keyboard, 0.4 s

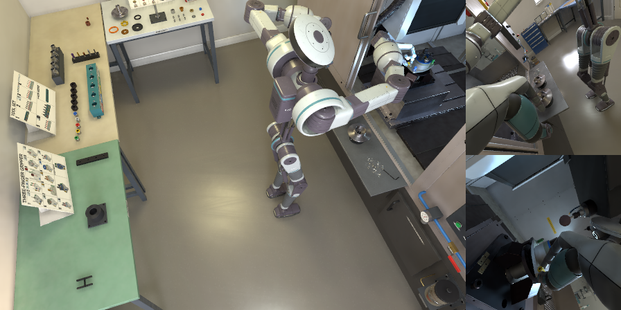R 1014 1520 1608, 44 79 -42, 90 -38 22, 0, tips 22 48 153, 24 78 154, 9 54 90. L 532 1592 1706, 4 100 2, -34 -1 94, 19, tips 22 -31 153, 23 -85 155, 9 -55 93. Base. Camera 1805, -4 84 53, 100 5 0

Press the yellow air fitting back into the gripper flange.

R> index 0 2 1 middle 0 0 -3 L> x1
